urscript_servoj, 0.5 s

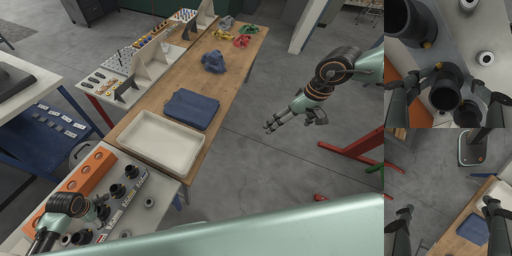R joints -18 117 122 -76 61 123, 393 -395 421, 0 0 -100, 0 100 0, 126, tips 0 -75 146, 12 74 147, -12 74 147. L joints -29 31 113 27 -81 35, 275 352 112, 2 0 -100, -92 -40 -2, 69, tips 0 43 146, 12 -43 147, -12 -42 147. Torso joints 924. Base. Camera 123 -12 875, 57 -9 -82, -16 -99 0
servoj([-0.3066, 2.0437, 2.1373, -1.3334, 1.0607, 2.1493]) # right
rq_move(0) # right
set_thumb([0.000, -0.075, 0.146]) # right
set_index([0.012, 0.074, 0.147]) # right
set_middle([-0.012, 0.074, 0.147]) # right
servoj([-0.4983, 0.5367, 1.9765, 0.4666, -1.4098, 0.6163]) # left
rq_move(116) # left
set_thumb([0.000, 0.043, 0.146]) # left
set_index([0.012, -0.043, 0.147]) # left
set_middle([-0.012, -0.042, 0.147]) # left
set_torso([0.924])
set_base([0.000, 0.000, 0.0000])

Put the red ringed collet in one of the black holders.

servoj([-0.5019, 0.5544, 1.9872, 0.4802, -1.4126, 0.6277]) # left
rq_move(115) # left
set_middle([-0.012, -0.043, 0.147]) # left
set_base([0.000, 0.000, -0.0002])
